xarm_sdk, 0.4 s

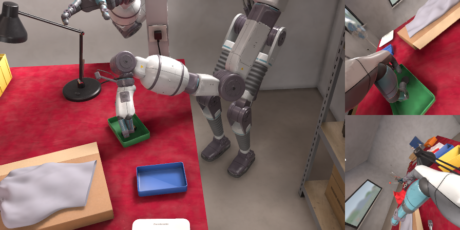R 759 -148 417, 75 66 -10, 66 -75 -1, 119, tips 21 -14 152, 30 130 154, 6 130 154. L 797 40 27, 1 1 -100, -60 -80 -2, 19, tips 24 -31 133, 25 -86 135, 8 -55 93. Camera 1470 921 984, -56 -53 -63, -67 74 -3
right.set_servo_cartesian([759.0, -148.0, 417.1, -175.3, -84.0, 36.7])
right.set_gripper_position(850)
right.move_thumb(21.4, -13.6, 151.9)
right.move_index(29.9, 129.7, 153.6)
right.move_middle(5.8, 130.3, 154.5)
left.set_servo_cartesian([796.6, 40.0, 27.2, -179.1, 0.3, -37.2])
left.set_gripper_position(135)
left.move_thumb(24.2, -30.8, 133.3)
left.move_index(25.4, -85.7, 135.4)
left.move_middle(8.5, -54.5, 92.9)

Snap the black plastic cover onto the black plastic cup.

right.set_servo_cartesian([758.7, -148.1, 417.4, -175.3, -84.0, 36.9])
right.move_thumb(21.2, -13.5, 151.9)
right.move_index(30.0, 129.5, 153.6)
right.move_middle(5.7, 130.2, 154.5)
left.set_servo_cartesian([798.3, 38.2, 8.2, -179.1, 0.0, -37.2])
left.set_gripper_position(139)
left.move_thumb(24.1, -30.4, 133.1)
left.move_index(25.5, -86.0, 134.7)
left.move_middle(8.5, -54.5, 93.0)
